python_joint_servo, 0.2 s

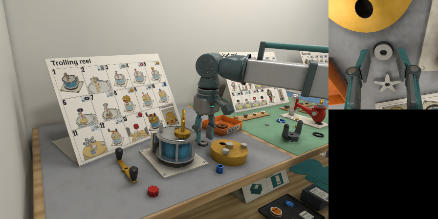R joints 60 92 118 118 0 -92 30, 403 -601 30, 0 0 -100, 100 0 0, 40. Torso joints 566. Base. Camera 846 -104 336, -48 -82 -32, -87 50 3
arm.servo_j([1.040, 1.604, 0.118, 0.118, -0.001, -1.604, 0.528])
arm.gripper.move(0.040)
torso.move(0.566)
base.move(0.000, 0.000, 0.000)

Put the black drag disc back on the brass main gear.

arm.servo_j([1.040, 1.588, 0.118, 0.118, -0.001, -1.587, 0.529])
